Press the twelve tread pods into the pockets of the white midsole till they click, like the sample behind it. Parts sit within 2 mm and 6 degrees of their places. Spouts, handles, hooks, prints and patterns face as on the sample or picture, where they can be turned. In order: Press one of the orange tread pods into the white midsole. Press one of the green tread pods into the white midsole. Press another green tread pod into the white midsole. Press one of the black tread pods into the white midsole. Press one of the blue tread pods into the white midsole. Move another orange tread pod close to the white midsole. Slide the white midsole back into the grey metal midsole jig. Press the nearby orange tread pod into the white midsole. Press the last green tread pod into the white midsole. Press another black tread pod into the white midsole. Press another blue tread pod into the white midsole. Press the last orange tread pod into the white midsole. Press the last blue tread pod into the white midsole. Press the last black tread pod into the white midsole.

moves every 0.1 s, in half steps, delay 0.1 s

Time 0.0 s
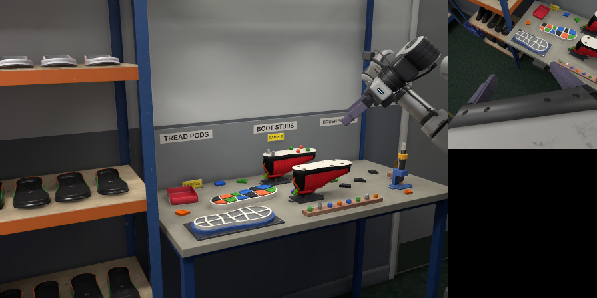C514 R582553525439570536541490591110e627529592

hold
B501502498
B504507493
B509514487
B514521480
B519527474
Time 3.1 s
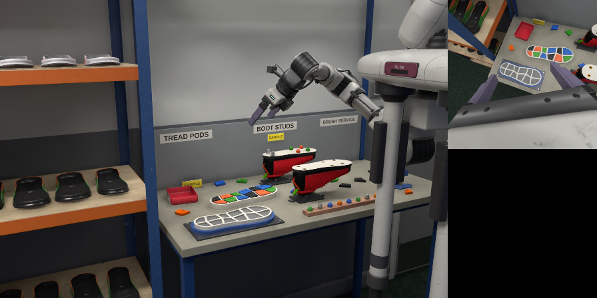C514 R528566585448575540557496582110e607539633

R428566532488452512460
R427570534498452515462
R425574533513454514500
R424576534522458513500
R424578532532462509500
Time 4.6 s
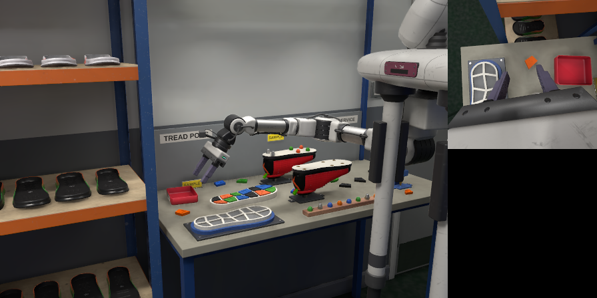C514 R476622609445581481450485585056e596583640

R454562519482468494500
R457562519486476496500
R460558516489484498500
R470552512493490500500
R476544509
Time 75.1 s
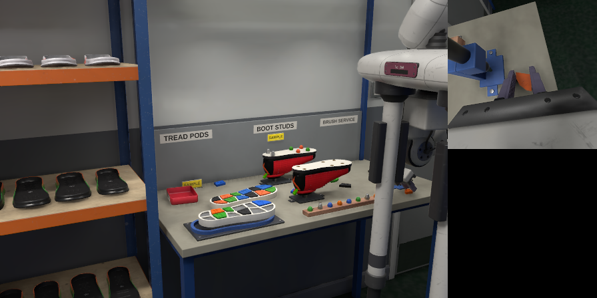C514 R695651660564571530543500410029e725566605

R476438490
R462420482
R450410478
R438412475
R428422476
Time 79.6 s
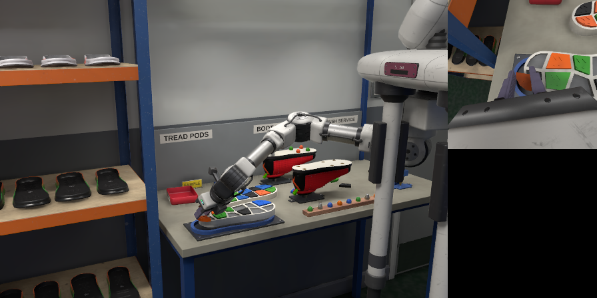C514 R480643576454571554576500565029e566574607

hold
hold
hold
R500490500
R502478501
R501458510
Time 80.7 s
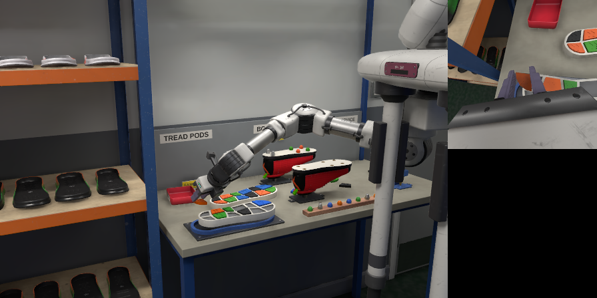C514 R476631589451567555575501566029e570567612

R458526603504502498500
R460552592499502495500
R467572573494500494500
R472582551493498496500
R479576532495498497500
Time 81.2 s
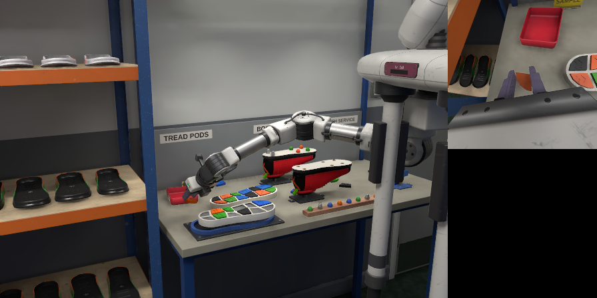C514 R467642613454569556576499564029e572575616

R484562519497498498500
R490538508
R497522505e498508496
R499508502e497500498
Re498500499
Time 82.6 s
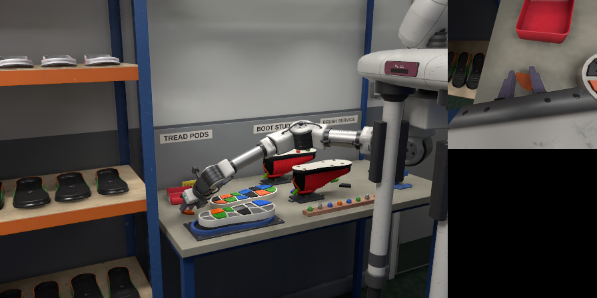C514 R464653617454570554576500565030e570583615

hold
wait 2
R501488498
R503476495
R511456490498496496500
R519444483496488495500
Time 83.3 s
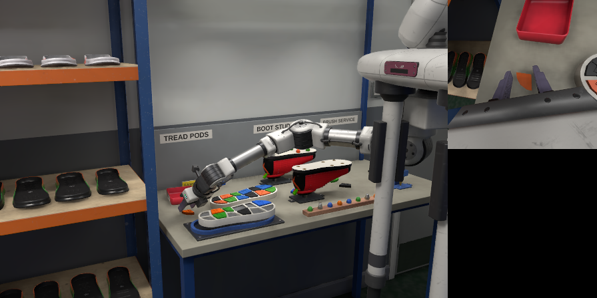C514 R464651616454570554576500565043e571582615

R529438478496472491500
R541442473495458485540
R552448470497450485540
R561458466500446484540e565446554
R570470464504444481540e562452545
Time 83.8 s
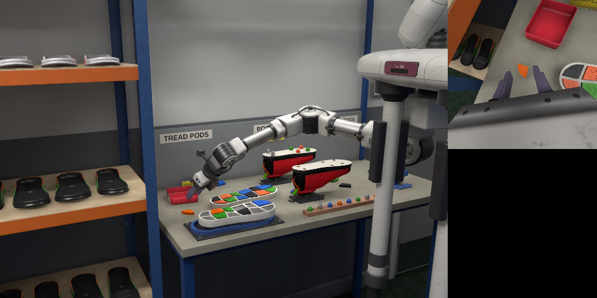C514 R473637610448576538555496583043e581570627

R572478463506442478540e558454536
R571488465504444477540e556470535
R570494467501444478534e551482532
R569500466496444479500e551492532
R568504468492444479500e548506533
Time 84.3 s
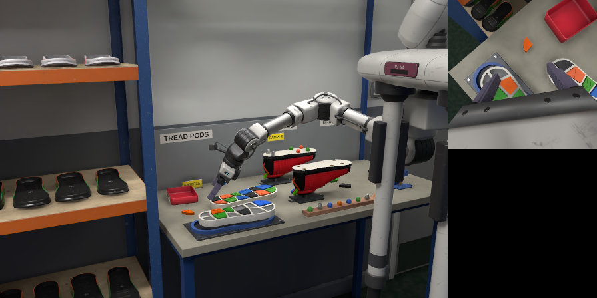C514 R491631601449585514507487599104e596560636

R565510468488448484500
R562516469486454487500
R556524472489466491500
R544528477491478495500
R525526485
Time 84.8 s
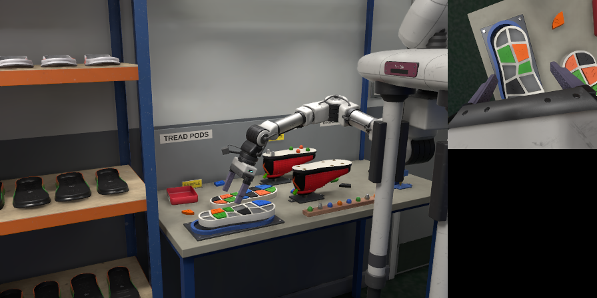C514 R507634593460591487464498593110e607564644

R510518492
R501510498500500500500
hold
hold
hold
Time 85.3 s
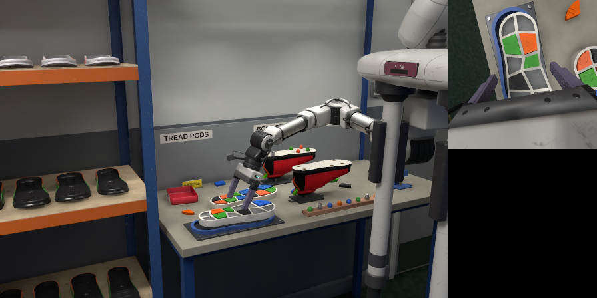C514 R511638591461591483460500592110e609567646

hold
R501508503
R501518503500498500500
R501528503
R502534501
R502532501
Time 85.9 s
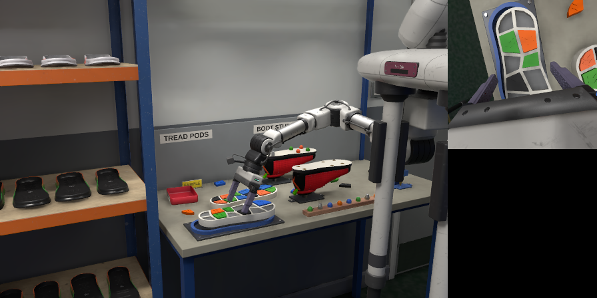C514 R511642591461591483459500591110e609569646

R500524500500500500471
R500514500
R500508500
hold
hold
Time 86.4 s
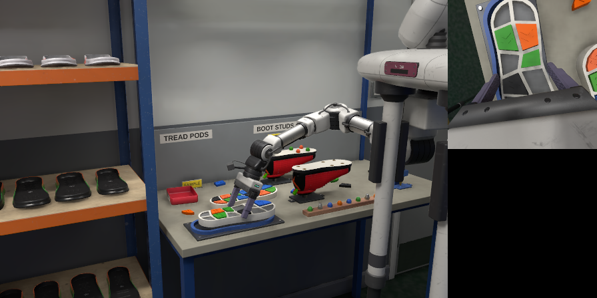C514 R511647591461591483459500591094e608572646

hold
R500494500
R498488499
R495486493
R492490486
R486496480500498500500
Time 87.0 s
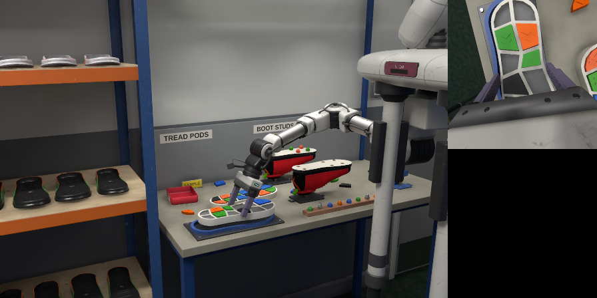C514 R510646591461591483459500591093e608571646

R483498478
R486500480500498500500
R492500486
R497500494
hold
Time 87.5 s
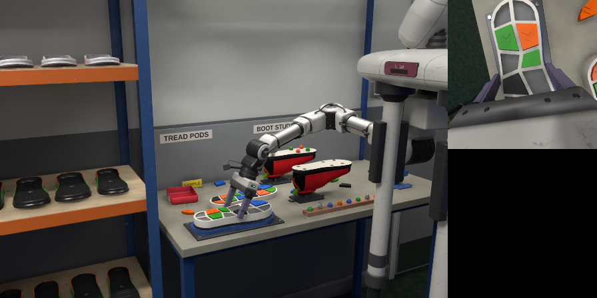C514 R507645586462591482458500591093e603571644

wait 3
R500500500
R502502501
R502506501499498502500
R502508501
R500510500
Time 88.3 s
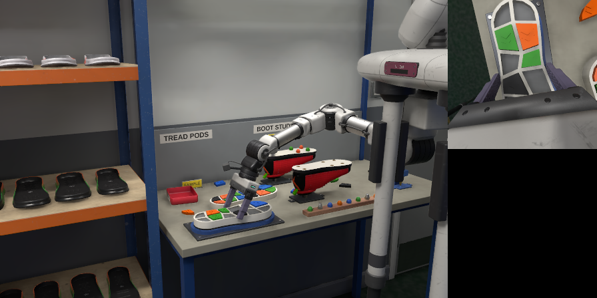C514 R507646586461591482458500591093e603572644

R500510500
R500510500
R500508500
R500508500
R500508500
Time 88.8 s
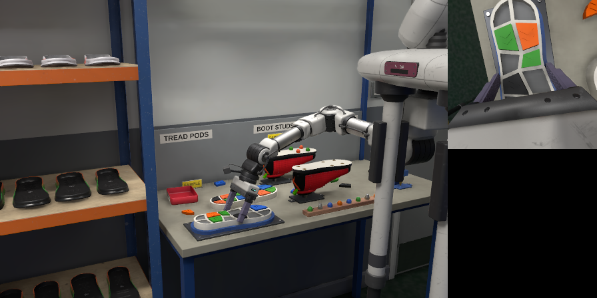C514 R507649586461590482458500591093e603573644

R500510500
R500498500
hold
R500492500
hold
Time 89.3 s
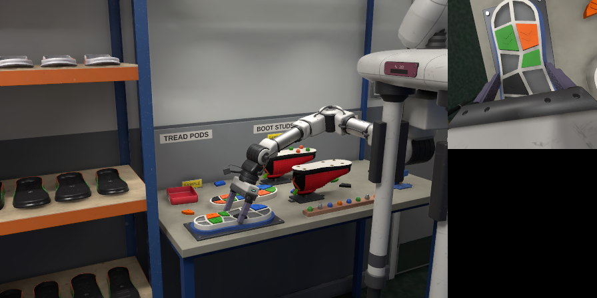C514 R507649586461590482457500590093e603573644

hold
hold
R500502500
R500506500500500500516
hold
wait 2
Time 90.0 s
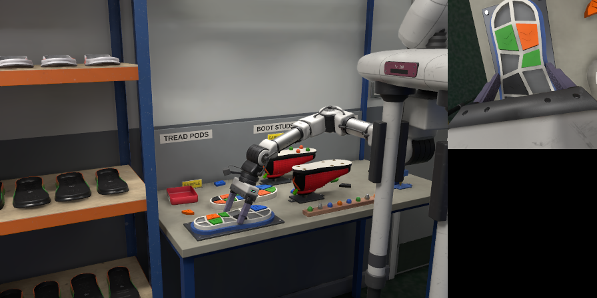C514 R507650586461590482457500590093e603574644

hold
hold
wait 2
R500488500
R500476500
R500470500
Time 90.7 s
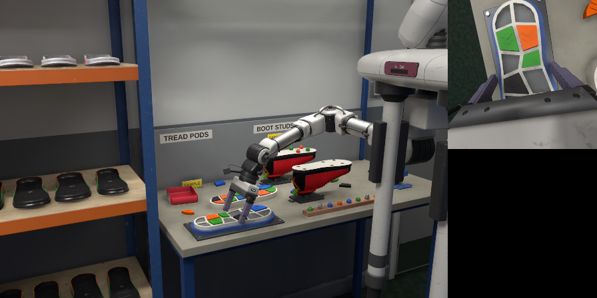C514 R507648586461590482457500590109e603574644

R499470502
R491462511501502503500
R479452525500506507500
R453452540497512517500
R430462552496516527460
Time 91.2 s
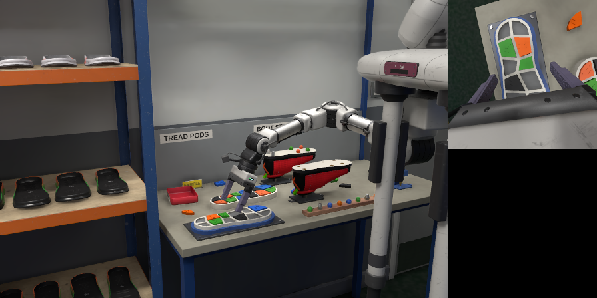C514 R504638589457589483460498592109e605569644

R415478559493520531460
R407488564492522533460
R404502565490522529500
R405514563490522524460
R415534554492518518460
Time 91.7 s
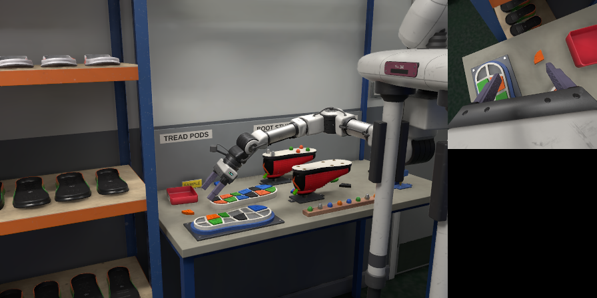C514 R481634605434574487478497598086e604576645

R427548541494516515462
R446554524
R465550512500506504500
R482536503
R490520501
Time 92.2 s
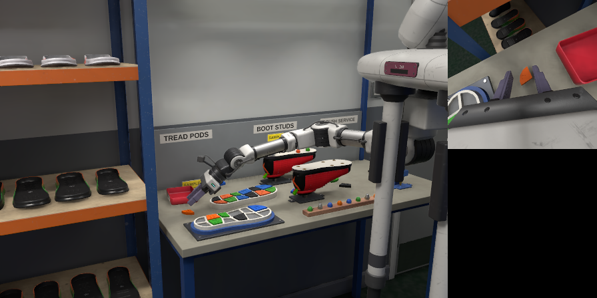C514 R467646613427568492488499599041e595588640

R496508500
hold
hold
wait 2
R498508499499500502500
R496516500497500501500
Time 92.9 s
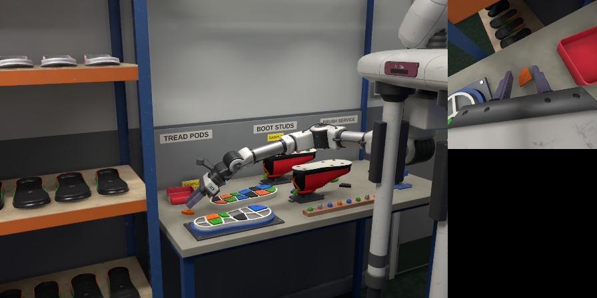C514 R466648613426567492488499599041e594590639

R495522501
R494524499
R496520500
R496512500
hold
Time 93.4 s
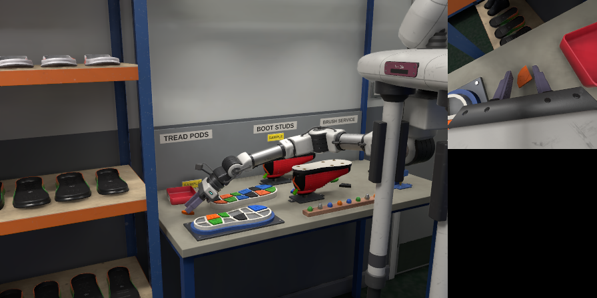C514 R465652613426567491488500599041e593593638

R498502499
R500502500500500500475
hold
hold
hold
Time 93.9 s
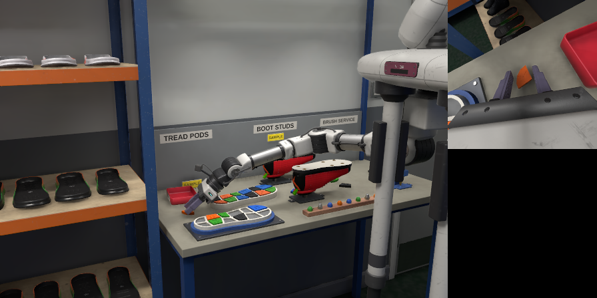C514 R464653613426567491488500599034e593594637

hold
hold
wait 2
R500490500
R503478499
R513458498e512472512
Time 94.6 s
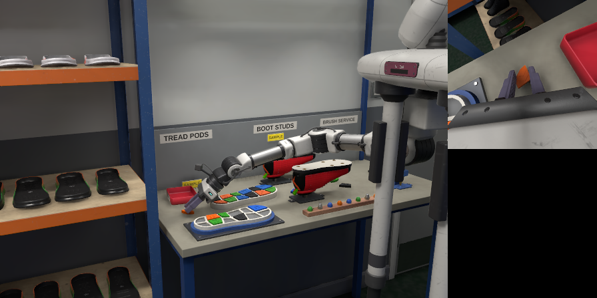C514 R464652613426567491488500599027e593593638

R522444494501500503500e518462517
R531434479502502504500
R537434457503502506500
R537446429499500506500
R534466406495498504500
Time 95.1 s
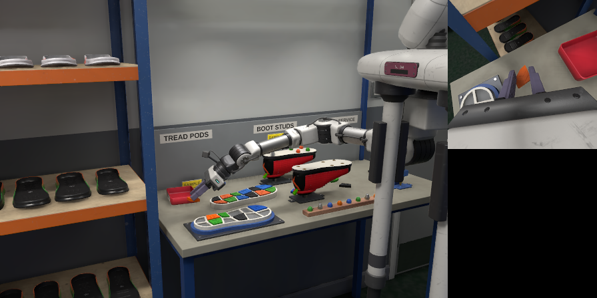C514 R471637607424564493490498599027e598585642

R532486394494496499500
R532500389494496494500e479502488
R529512394497498494500
R525520406503500495500
R516526428
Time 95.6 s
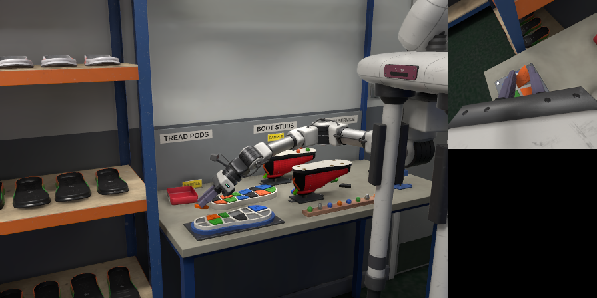C514 R479635580425566489488502599027e596586640

R509532449503502499500
R502526473
R499518490501500498500
R498508499
hold
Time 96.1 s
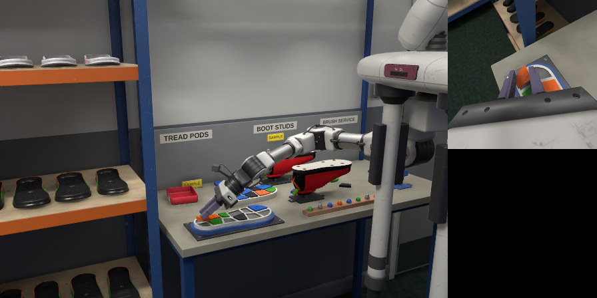C514 R481641571426567491488500599027e590590636

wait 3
R500508500
R502516501
R502518501
R500516500
R500514500
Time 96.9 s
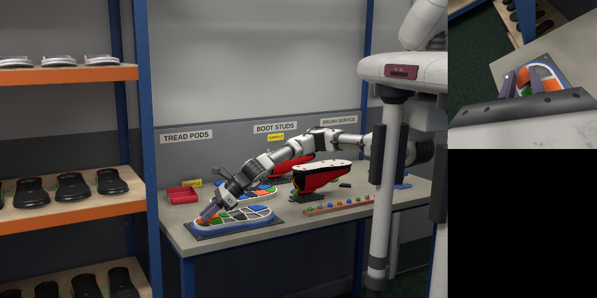C514 R481644571426567491488500599027e590592636

R500514500
R500514500
R500520500
R498524499
R500532500
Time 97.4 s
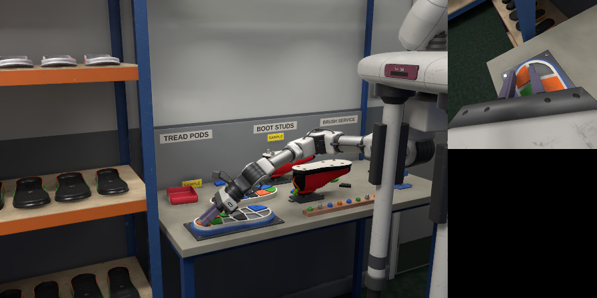C514 R481647571426567491488500599027e590595636

R500538500
R500544500
hold
R500546500500500493511
hold
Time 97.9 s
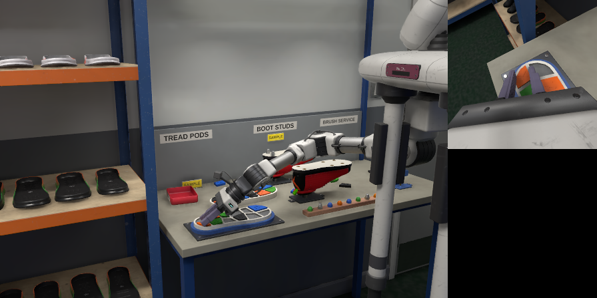C514 R481647571424564491488500599027e591597636

hold
hold
hold
hold
hold
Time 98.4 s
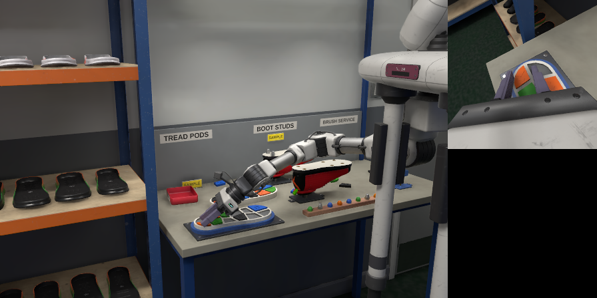C514 R481647572424564491489501599037e592597636

hold
R499518495e486484492
R499494495e485468494
R501476494
R505460499
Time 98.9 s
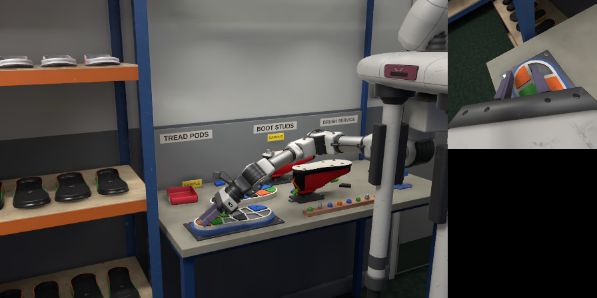C514 R481646571426566491488501599038e591595636

R525454512
R543458530501500498540
R565462547498502499500
R580464561497504498500e585468552
R589466573495506497500
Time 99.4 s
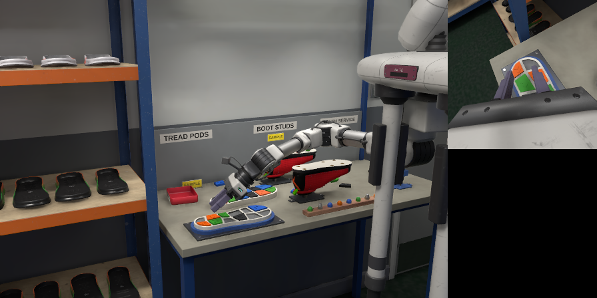C514 R492635578426567491489501599041e599588642

R592466577493506496500
R593468580493508496500e618466539
R593468582493510496500e623464530
R594468585491512495500
R592466584493514496500
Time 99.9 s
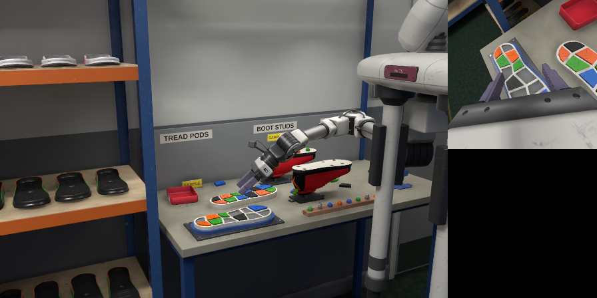C514 R516627598428569493497507600078e628580653

R592468584495516497500
R593468587497516498500
R595468588498518499500e634474481
R595470588500518500500e631472470
R593472587503520499500e626476463
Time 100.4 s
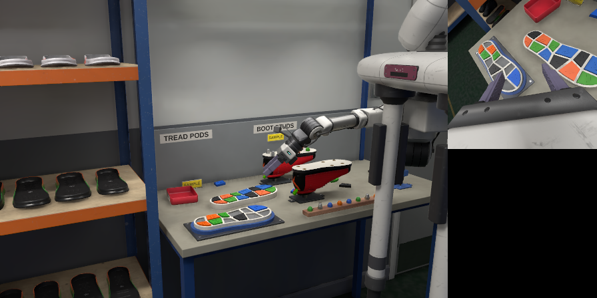C514 R540618620428570501511511599078e662573653

R595474588505520499500
R596474589508522498500
R596474589509522496500
R599476588512522495500
R600476586512524495500
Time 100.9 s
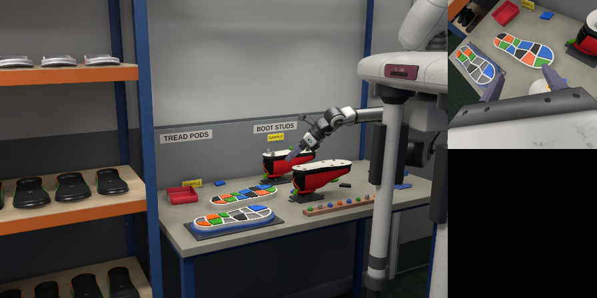C514 R565611643431570518530504595078e693569640

R605478582510524494500
R610478578508524493500
R612482575508524493500
R613482573507524495500e562494422
R614488574505522496500
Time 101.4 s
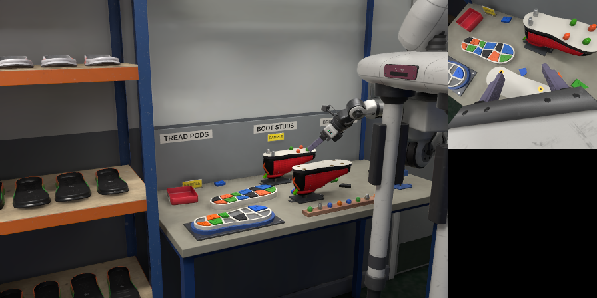C514 R593605663440571538549494587078e714566622

R615494577502520497500
R610510578499520497500
R603526581497518501500
R587552581495516504500
R570576578494514506500
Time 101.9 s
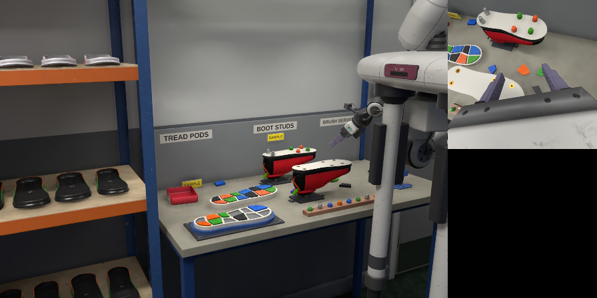C514 R621607683448571548563494577078e725571606

R546600568495512504500
R523612560497510505500
R502614548498506503500
R490608536499504502500
R488590525
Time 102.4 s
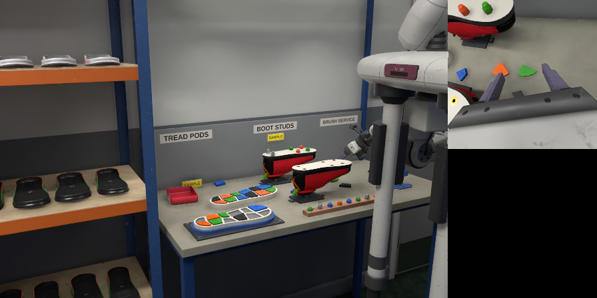C514 R629634699449571549570500572078e725587608

R487568518500502500500
R489542510
R494522506
R499508502
hold
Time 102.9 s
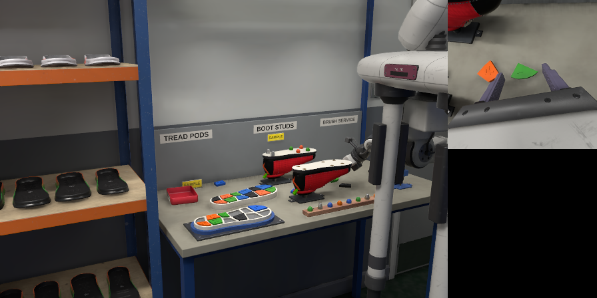C514 R627647702450571550570500571078e722596612

hold
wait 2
R496506502
R493514505
R492522507
R493524505
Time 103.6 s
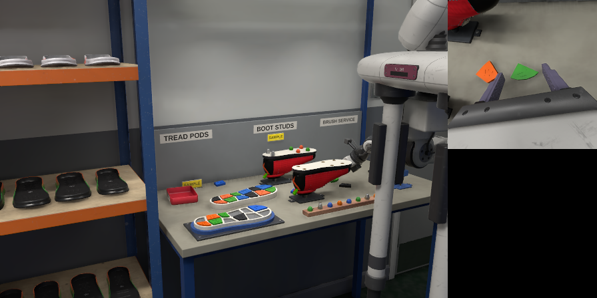C514 R626649703450571550570500571078e721597613

R495520504
R498512503
hold
R499502502
R500500500500500500476
R500500500
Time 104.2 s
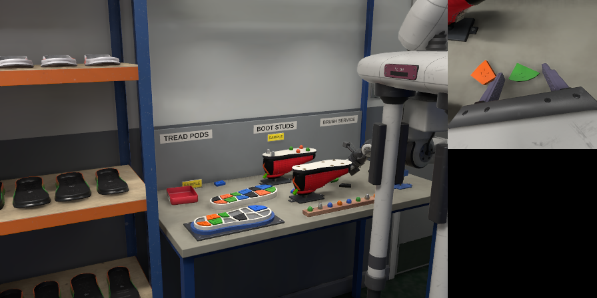C514 R625652704450571550570500571078e720600614

R500500500
hold
hold
hold
R501490498
R503476495
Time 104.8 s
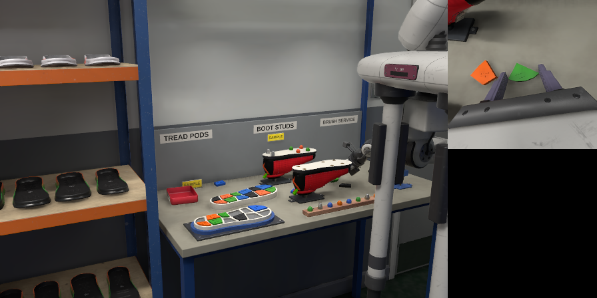C514 R625652704450571550570500571064e720600614

R508454491
R511434485
R512414479501500498500e516442484
R512398472502498497500
R509386466505496496500
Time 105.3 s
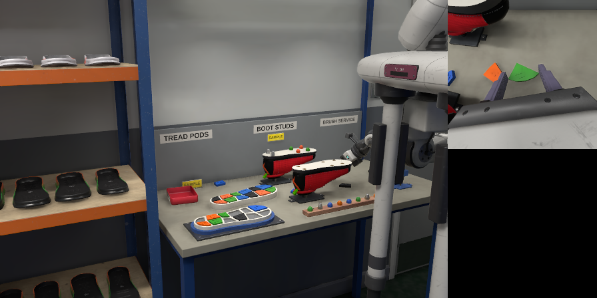C514 R627639701450571550571499571064e723592612

R502382462507496495500
R487386455508496493500
R470392448507494492500
R447412436507494492500
R427434427505492496500
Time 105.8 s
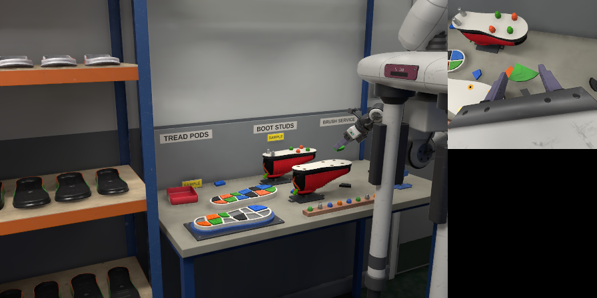C514 R626610690452570553568491573064e726573606

R408462423501490498500
R399482423496488502500
R394498424494486506500
R393506426490484508500
R391510425488482509500e446490565
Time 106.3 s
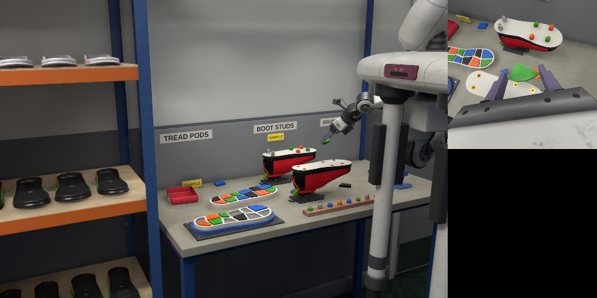C514 R603600670448571548561491579064e718563614

R392514423486482508500
R396518421486482508500
R401520419483482509500
R406522415484482507500
R407524413485482505500
